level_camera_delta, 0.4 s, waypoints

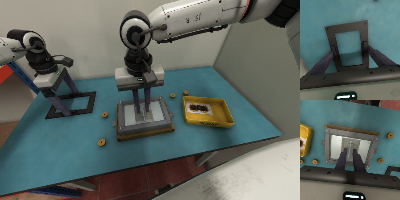R -27 333 267, 1 100 0, -98 1 -19, 21. L -360 386 352, 0 100 0, 19 0 -98, 123. Base. Camera 405, 0 73 68, 100 0 0

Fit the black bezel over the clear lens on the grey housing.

R499507499500500501491 L500500500500500500482 B500500500
